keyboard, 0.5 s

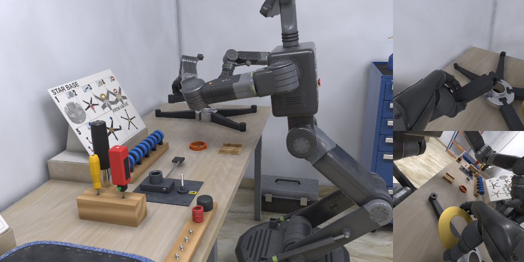R 138 458 1867, -2 100 -6, -37 -7 -93, 96, tips 17 -14 121, 22 112 121, 4 111 123, -13 109 121, -28 102 104. L -64 421 1823, 26 92 29, 73 0 -68, 26, tips 16 -26 124, 20 -69 126, 4 -67 125, -13 -65 121, -28 -64 109. Base. Camera 591, -1 32 95, 100 4 0

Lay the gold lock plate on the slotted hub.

R> r1 s1 L> r1 s1 x14 B 1 -2 0.1
